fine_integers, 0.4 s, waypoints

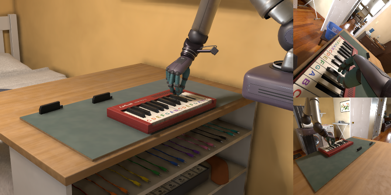R 465 55 74, 2 4 -100, -2 100 4, 10, tips 15 33 125, 24 58 125, 6 58 125, -10 40 65, -21 39 59. Base. Camera -355 1107 496, 65 -69 -32, -72 -69 3
46522,5537,7352,-260,31160,588,980,1490,3334,12462,2420,5778,12515,609,5848,12503,-968,3994,6495,-2096,3853,5855,0,0,0

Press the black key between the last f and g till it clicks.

46516,5254,6952,-25,31401,22,0,1492,4109,12447,2380,5094,12532,610,5103,12513,-979,3999,6615,-2073,3861,5964,-3,53,3
